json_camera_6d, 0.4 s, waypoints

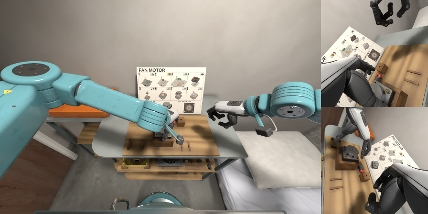R 234 65 448, 0 68 73, -64 -56 52, 5, tips 17 32 107, 18 61 108, 7 43 74. L 43 96 477, 0 69 73, -48 64 -60, 96, tips 15 12 123, 24 -105 124, 6 -106 125. Base. Head 0 47. Camera 575, 0 -68 -73
{"right": {"position": [0.234, 0.065, 0.448], "rotation": [-0.765, 0.474, -0.437, -0.644, -0.562, 0.518], "gripper": 0.005, "thumb": [0.017, 0.032, 0.107], "index": [0.018, 0.061, 0.108], "middle": [0.007, 0.043, 0.074]}, "left": {"position": [0.043, 0.096, 0.477], "rotation": [0.875, 0.351, -0.333, -0.484, 0.638, -0.599], "gripper": 0.096, "thumb": [0.015, 0.012, 0.123], "index": [0.024, -0.105, 0.124], "middle": [0.006, -0.106, 0.125]}, "base": [0.000, 0.000, 0.000], "head": [0.000, 0.823]}

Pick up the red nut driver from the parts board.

{"right": {"position": [0.267, 0.065, 0.448], "rotation": [-0.765, 0.474, -0.437, -0.644, -0.562, 0.519], "gripper": 0.005, "thumb": [0.017, 0.033, 0.107], "index": [0.018, 0.061, 0.108], "middle": [0.007, 0.043, 0.074]}, "left": {"position": [0.027, 0.079, 0.483], "rotation": [0.894, 0.324, -0.308, -0.447, 0.652, -0.612], "gripper": 0.087, "thumb": [0.015, 0.002, 0.124], "index": [0.024, -0.095, 0.125], "middle": [0.006, -0.095, 0.125]}, "base": [0.000, 0.000, 0.000], "head": [0.002, 0.824]}
